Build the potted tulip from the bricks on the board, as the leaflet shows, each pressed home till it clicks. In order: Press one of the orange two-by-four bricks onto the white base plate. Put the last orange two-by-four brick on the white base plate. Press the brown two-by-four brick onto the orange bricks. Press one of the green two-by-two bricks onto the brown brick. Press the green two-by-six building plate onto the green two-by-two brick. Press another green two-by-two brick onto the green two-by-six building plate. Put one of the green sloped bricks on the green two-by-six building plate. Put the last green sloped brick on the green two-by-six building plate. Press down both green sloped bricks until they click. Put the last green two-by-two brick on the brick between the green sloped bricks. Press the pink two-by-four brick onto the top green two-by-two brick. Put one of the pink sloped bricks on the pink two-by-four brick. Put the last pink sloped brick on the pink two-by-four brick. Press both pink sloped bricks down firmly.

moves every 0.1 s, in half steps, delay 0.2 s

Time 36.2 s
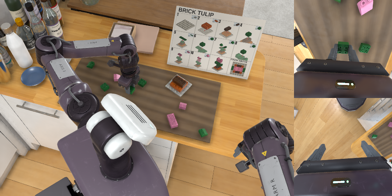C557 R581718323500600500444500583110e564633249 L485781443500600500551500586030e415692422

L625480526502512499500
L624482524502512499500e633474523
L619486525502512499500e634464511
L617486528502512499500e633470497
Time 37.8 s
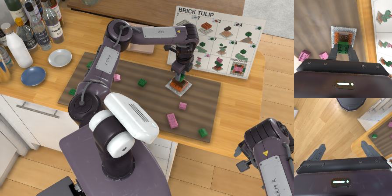C557 R582718323500600500444500583110e564633249 L542775456500600500566500575030e475683431

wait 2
L498508497
L498518497500502500500
L498516497
L498508497
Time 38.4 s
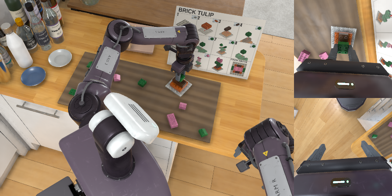C557 R582718323500600500444500583110e564633249 L542776456500600500566500575030e476683431

L498502497
L498502497
hold
L496504498
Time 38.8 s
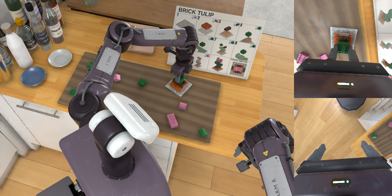C557 R582718323500600500444500583110e564633249 L542778456500600500566500575030e476684431

L496510498
L498516497
L498520497
L498524497497500499500
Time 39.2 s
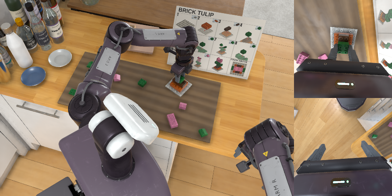C557 R582718323500600500444500583110e564633249 L542778456500600501566499575030e476685431

hold
L496522498
L496516498
L496510498
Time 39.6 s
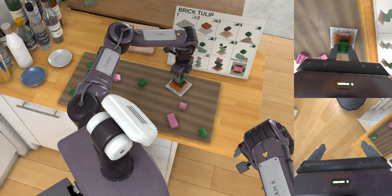C557 R581718322500600500444500583110e564633249 L542778456500600501566499575030e477685431

hold
L498508497
hold
hold
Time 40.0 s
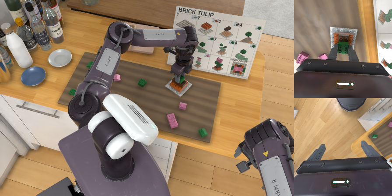C557 R582718323500600500444500583110e564633249 L542778456500600500566500575030e476685431

L498500497
L498492497
L498490497
hold
hold
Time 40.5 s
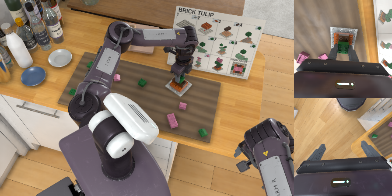C557 R582718323500600500444500583110e564633249 L542778456500600500566500575030e476685431

hold
hold
hold
L499500498
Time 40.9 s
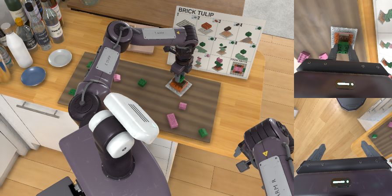C557 R582718323500600500444500583110e564633249 L542777456500600500566500575030e475684431

L499500498501500502500
L499502498
L498506497
hold
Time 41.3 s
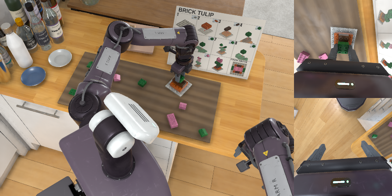C557 R582718323500600500444500583110e564633249 L542778456500600500566500575030e476684431

L498502497
hold
L497504499
L497510499
L499516498
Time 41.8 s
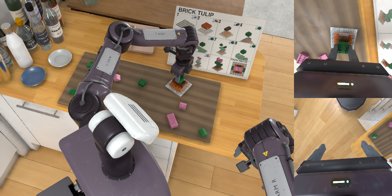C557 R582718323500600500444500583110e564633249 L542778456499600500566500575030e476685431

L499520498
L499522498
hold
hold
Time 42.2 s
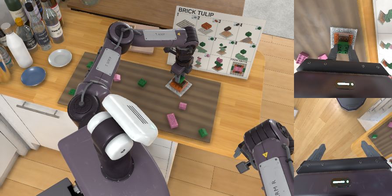C557 R581718322500600500444500583110e564633249 L542779456500600501566499575030e477685431

L497516499
L497510499
L497508499
hold
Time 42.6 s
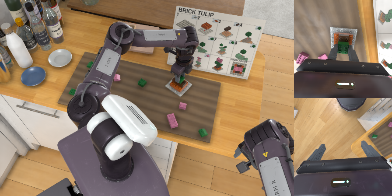C557 R582718322500600500444500583110e564633249 L542779456499600501566500575030e477685431

hold
L498500497
L498492497
L498490497
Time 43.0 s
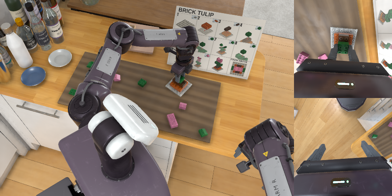C557 R582718323500600500444500583110e564633249 L542778456499600501566500575030e477685431

L498492497
hold
hold
hold
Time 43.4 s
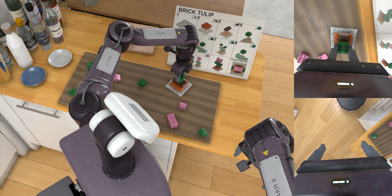C557 R582718323500600500444500583110e564633249 L542778456499600500566500575030e476685431

hold
L499500498
L499500498502498499500
L499504498
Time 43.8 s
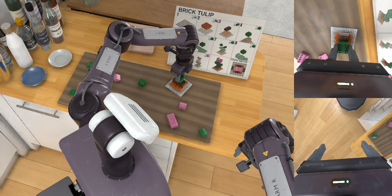C557 R582718323500600500444500583110e564633249 L542777456499600500566500575030e476685431

L498506497
L500504496
hold
L498502497
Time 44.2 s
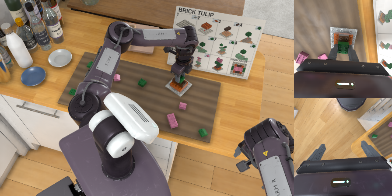C557 R582718323500600500444500583110e564633249 L542778456500600501566500576030e476685431

L497504499
L497510499
L496516498
L496520498
L496522498
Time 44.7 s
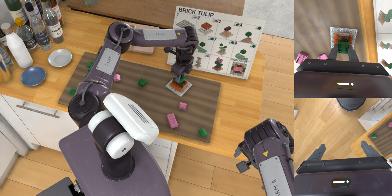C557 R582718323500600500444500583110e564633249 L542779456500600501565500576030e476685431

hold
hold
L496516498
L496510498
L496508498
